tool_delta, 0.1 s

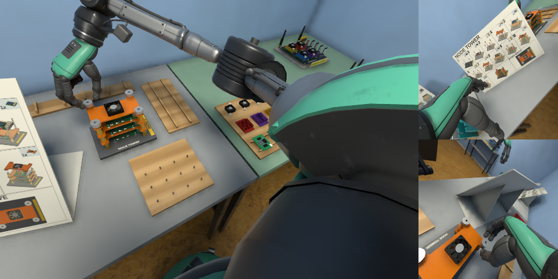R -273 356 392, -1 100 -2, -66 -2 -75, 26, tips 14 27 124, 23 68 125, 6 67 125, -10 41 57, -22 42 51. L -494 269 -117, 0 100 0, 29 0 -96, 96, tips 15 12 123, 21 -106 124, 4 -106 125, -13 -107 122, -28 -104 102. Base. Head -46 46. Camera 482, 7 78 62, 100 -10 0

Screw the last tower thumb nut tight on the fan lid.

R500501504500501453501t500499500i500500500m500500500r500499506l501498504 L500500500500500500500
